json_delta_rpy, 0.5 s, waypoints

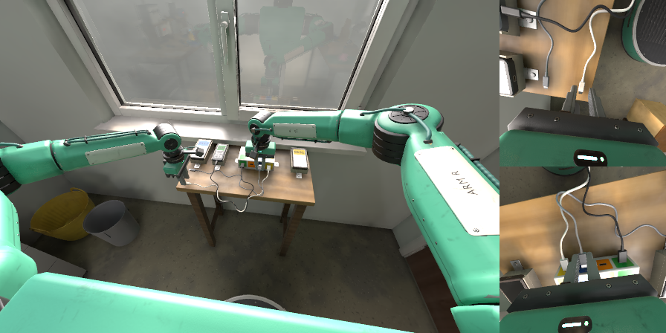R 655 38 784, -1 -1 -100, 0 100 -1, 15. L 558 332 774, 1 0 -100, -100 0 -1, 23. Base. Head 7 46. Camera 135 12 1326, 69 9 -72, 13 -99 0

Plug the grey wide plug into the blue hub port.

{"right": {"position": {"x": 15.3, "y": -0.7, "z": 0.5}, "rotation": {"roll": 0.0, "pitch": -0.3, "yaw": 0.0}, "grip": 0.00}, "base": {"forward": -0.2, "left": 0.0, "turn_left": 0.0}}
